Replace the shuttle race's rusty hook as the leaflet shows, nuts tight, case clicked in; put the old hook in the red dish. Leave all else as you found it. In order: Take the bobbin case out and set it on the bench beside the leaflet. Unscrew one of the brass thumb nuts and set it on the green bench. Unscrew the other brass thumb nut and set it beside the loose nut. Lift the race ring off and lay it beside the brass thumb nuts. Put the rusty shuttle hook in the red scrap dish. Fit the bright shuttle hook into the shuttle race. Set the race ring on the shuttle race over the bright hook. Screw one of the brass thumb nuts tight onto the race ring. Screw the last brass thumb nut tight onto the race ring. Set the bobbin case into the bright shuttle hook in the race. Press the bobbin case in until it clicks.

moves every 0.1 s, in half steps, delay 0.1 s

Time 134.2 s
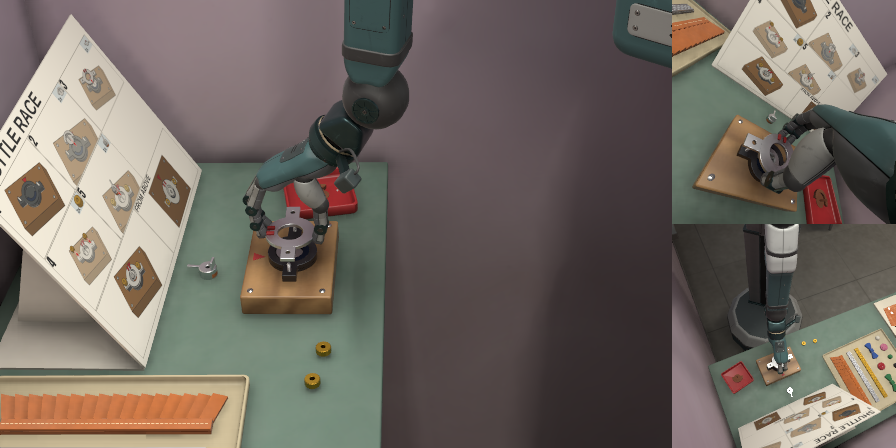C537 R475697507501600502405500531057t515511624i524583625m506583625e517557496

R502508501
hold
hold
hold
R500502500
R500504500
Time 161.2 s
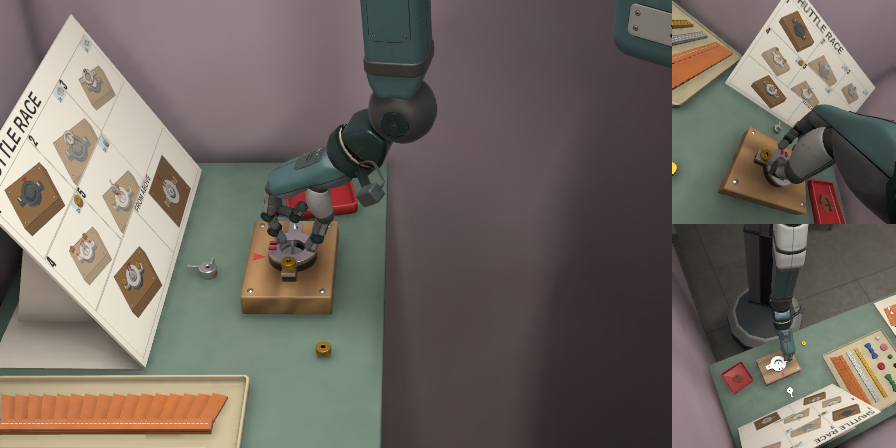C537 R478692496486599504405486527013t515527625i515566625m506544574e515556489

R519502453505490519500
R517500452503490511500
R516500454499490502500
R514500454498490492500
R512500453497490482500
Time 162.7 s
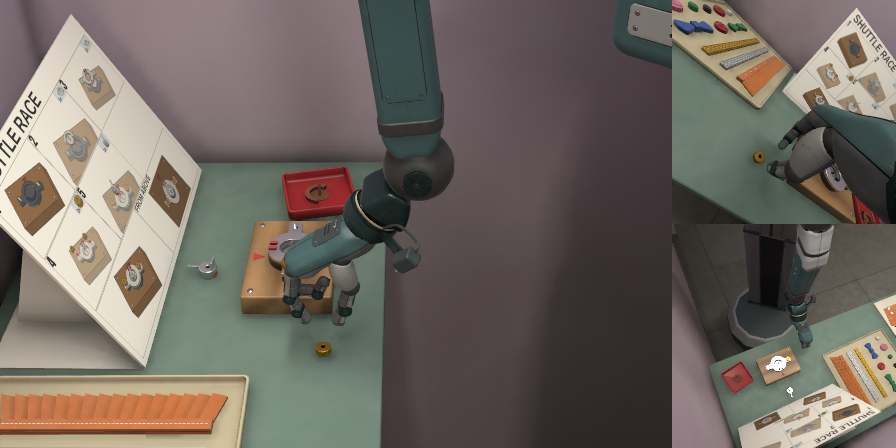C537 R486703473500600500400500510013t515527625i515566625m506544574e512562474

hold
hold
hold
R500508496500498500500
R500518488500496500500
R500530484500496500500
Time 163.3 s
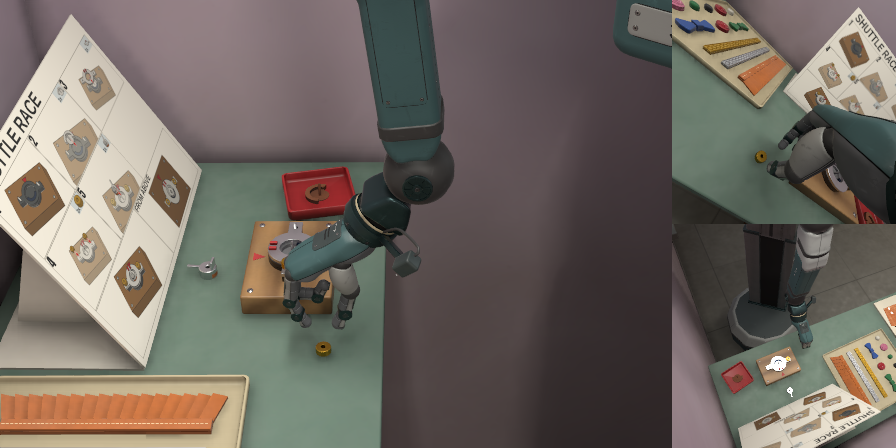C537 R485705472500600500400500509013t515527625i515566625m506544574e512564474

R500536484500496500500
R500532488
R500520496
R501510498
hold
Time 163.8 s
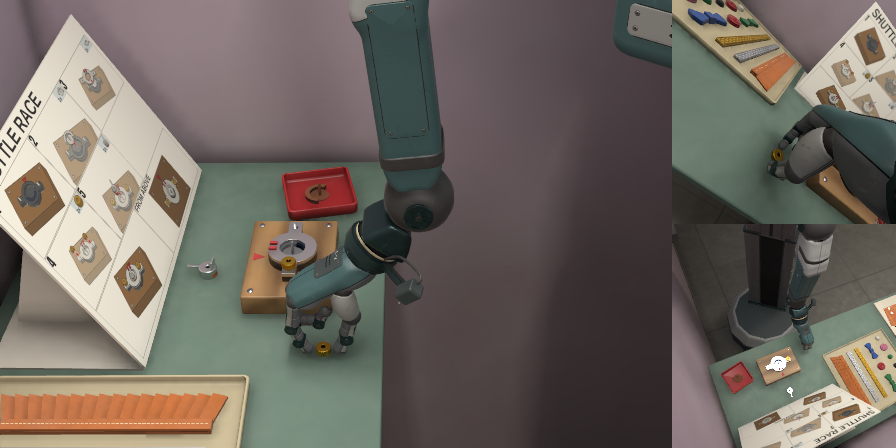C537 R485711470500600500400500507013t515527625i515566625m506544574e513570472

Rt500506500i500496500
hold
Ri500496500
Rt500506499i500496500
Ri500496500
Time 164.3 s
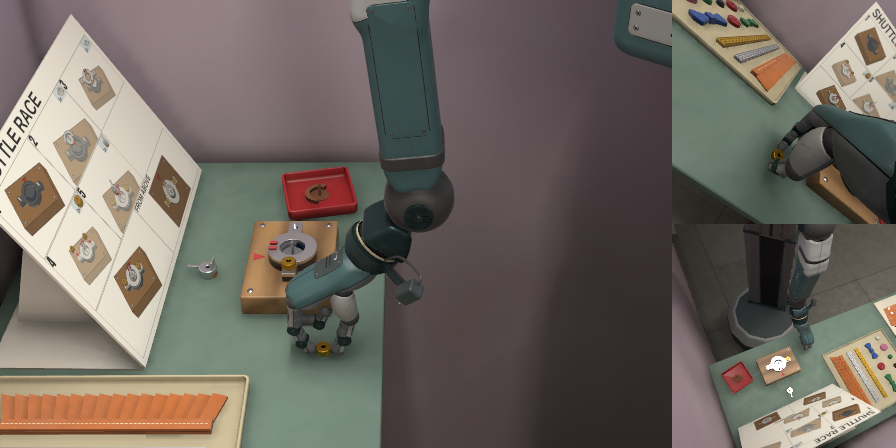C537 R486711470500600500400500507008t515530625i515562625m506544574e513570472

Ri501497499
Rt501509498i501494498m500500497
Rt502512497i502491497
Rm500500497
R499496502t501512496i501491497m500500497
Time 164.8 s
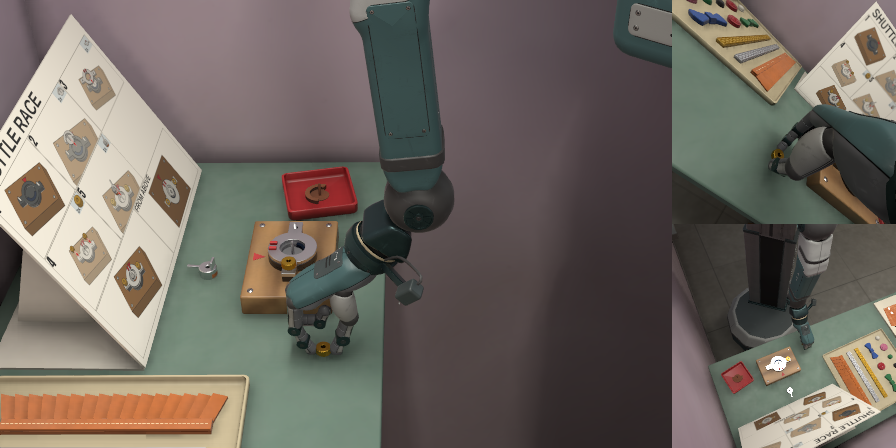C537 R486711470500600500400500507006t515532625i516561625m506544572e513570472

R499488502m500500497
R500482500t501511497i501490497m500500497
R500480500m500500497
R502486501
Rm500500497
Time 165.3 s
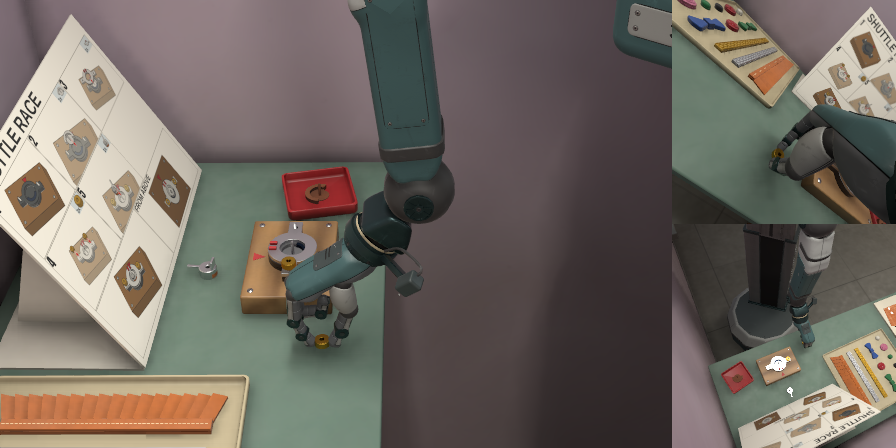C537 R485708470500600500400500507005t515533624i516562625m506544567e512567472

hold
Rm500500497
R500498500
R500492500
R500482500m500501498
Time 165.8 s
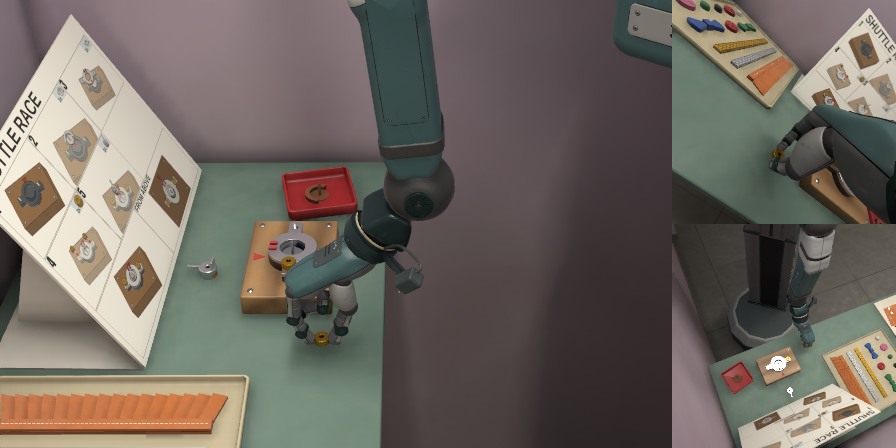C537 R486706470500600500400500507005t515533624i516562625m506544564e512566472

R500464500
R500448500
R499442502
R499446506500502500500
R495462523500506500500
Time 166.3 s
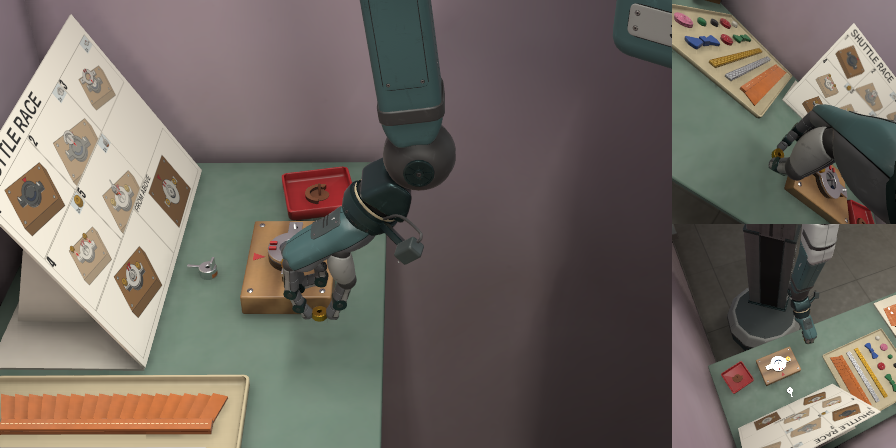C537 R485695470500600500400500507006t515533624i516562625m506545562e512554472

R491480541500510500500
R488492563500514500500
R484498581500518500500
R480500598500522500500
R478500606500524500500
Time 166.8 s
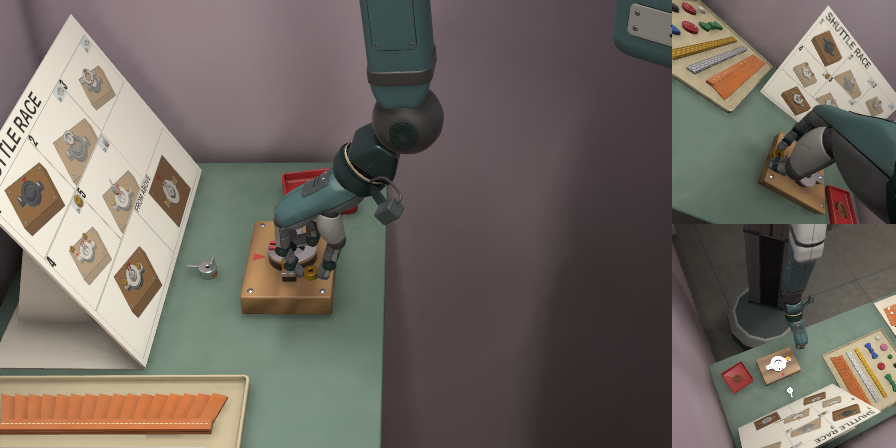C537 R482692487500600500402500521006t515533624i516562625m506545562e514551484

R479500609500524500500
R480500607500522500500
R484500596500518500500
R485500582500514500500
R489510561500510500500
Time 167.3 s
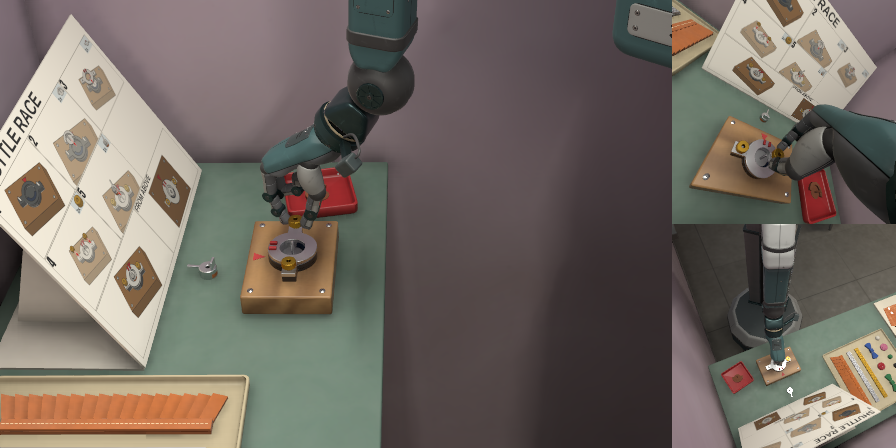C537 R476692512500600500408500539006t515533624i516562625m506545562e518553499

R493518543502508501500
R498524522
R501524510
R501520503
R500514500
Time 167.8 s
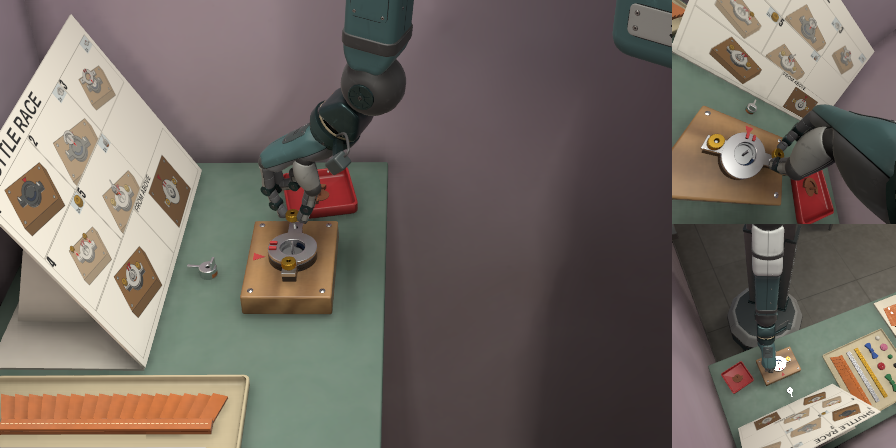C537 R475698518500600500409500542006t515533624i516562625m506545562e519559502

R500510500
R500510500t501508498i501492498
Rt500503499i500497499
Rt500499500i500501500
Rt500497500i500502500
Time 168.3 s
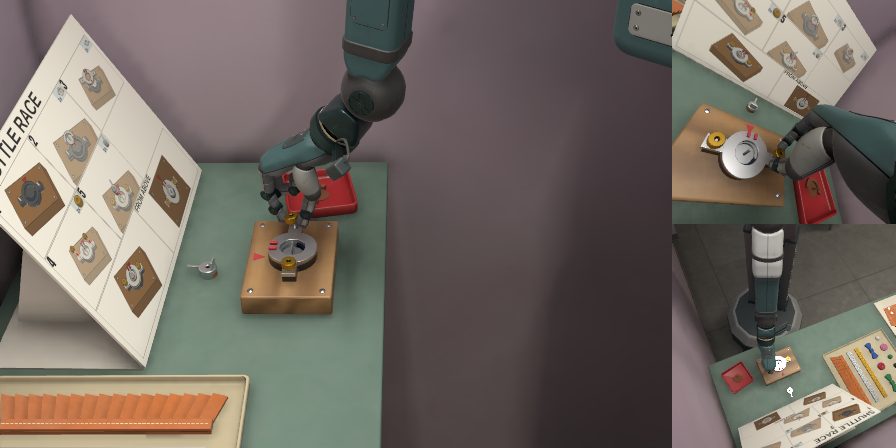C537 R475699518499600500409499542007t515532624i515563625m506545562e519560502

hold
Ri500501500
hold
hold
Ri500499500
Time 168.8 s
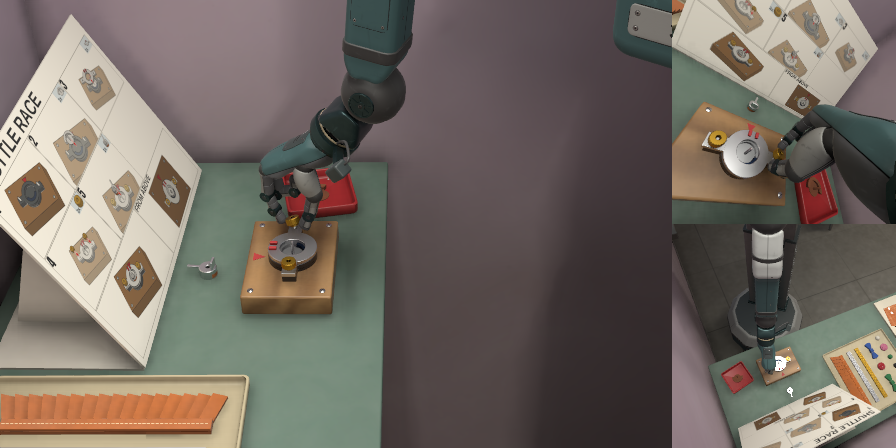C537 R475699518500600500409500542010t514530624i515564625m506545562e519561502

R505500510500502500500
R514500527500506500500
R508500537500508500500
R489500533
R471500499500496500500t500499500m500500502
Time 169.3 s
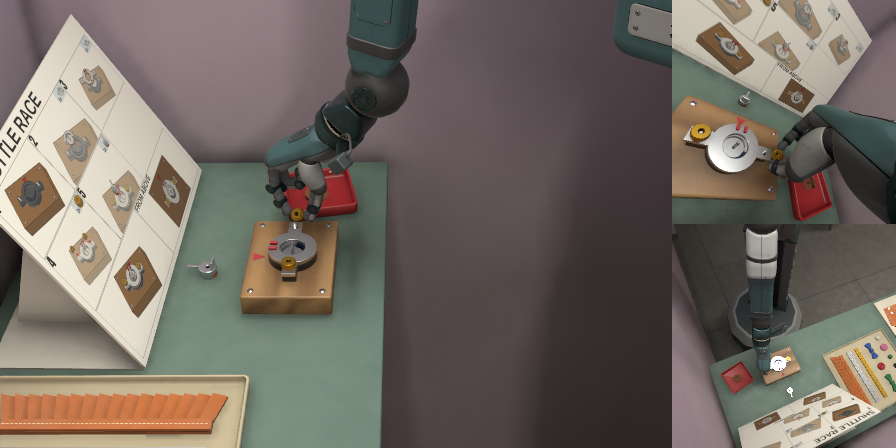C537 R476700524500600500411500546010t515530624i515564625m506545562e521561505

R459498445500486500500m500499507
R478498424500484500500m500499505
R522500436500490500500t506500501i500501500m500499507
R552506487500502500500m500500505
R554500549500516500500m500500505
